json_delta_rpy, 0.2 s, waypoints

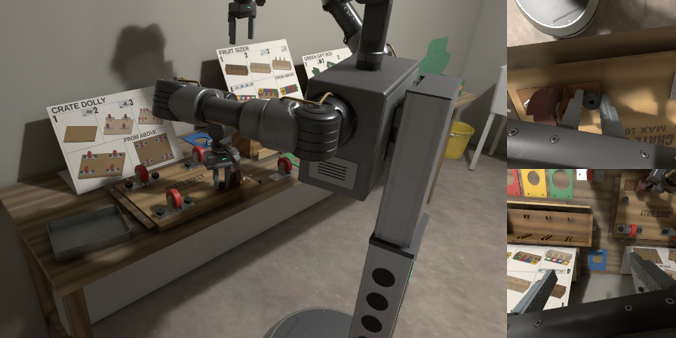R 583 -257 460, 0 0 -100, 0 100 0, 110. L 460 45 45, 0 0 -100, 59 80 0, 25. Base. Camera -216 1004 751, 44 -76 -48, -85 -52 4

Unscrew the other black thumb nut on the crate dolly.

{"right": {"position": {"x": -0.3, "y": 0.6, "z": 0.5}, "rotation": {"roll": 0.0, "pitch": -0.1, "yaw": 0.0}}, "left": {"position": {"x": 0.2, "y": -0.1, "z": 0.8}, "rotation": {"roll": 0.0, "pitch": 0.0, "yaw": 4.5}, "grip": 0.37}, "base": {"forward": -0.1, "left": 0.0, "turn_left": 0.0}}
